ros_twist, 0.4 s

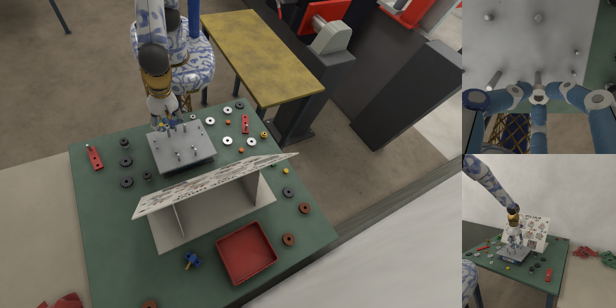R 432 -126 121, 0 -1 -100, -47 -88 1, 16, tips 0 -16 145, 14 8 145, -14 8 146. Base. Camera 914 -191 725, -42 31 -85, 42 90 12

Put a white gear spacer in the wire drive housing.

twist: {linear: {x: -0.001, y: 0.003, z: -0.007}, angular: {x: 0.00, y: 0.00, z: 0.00}}
gripper: {position: 0.001}
thumb: {thumb_x: 0.000, thumb_y: 0.000, thumb_z: 0.000}
index: {index_x: 0.000, index_y: 0.000, index_z: 0.000}
middle: {middle_x: 0.000, middle_y: 0.000, middle_z: 0.000}
cmd_vel: {linear: {x: 0.000, y: 0.000}, angular: {z: 0.000}}
